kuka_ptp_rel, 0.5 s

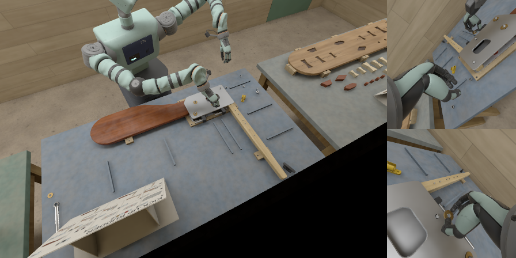R joints 92 7 -54 58 67 -94 95, 625 125 74, 0 12 -99, 100 -1 0, 10, tips 14 23 91, 15 54 92, 5 38 53. L joints 83 110 -68 124 106 -59 46, 466 354 151, 1 0 -100, -98 20 -1, 12, tips 13 -27 104, 18 -52 105, 3 -51 105. Torso joints 192. Base. Camera 1047 -338 845, -41 31 -85, 64 77 -3

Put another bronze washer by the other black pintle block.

R: PTP_REL {A1 -0.77, A2 -0.77, A3 -0.52, A4 -1.04, A5 -1.25, A6 1.75, A7 -0.54}
R: GRIP(0.0)
L: PTP_REL {A1 -0.04, A2 0.06, A3 -0.04, A4 -0.04, A5 0.04, A6 0.12, A7 -0.15}
L: GRIP(13.0)
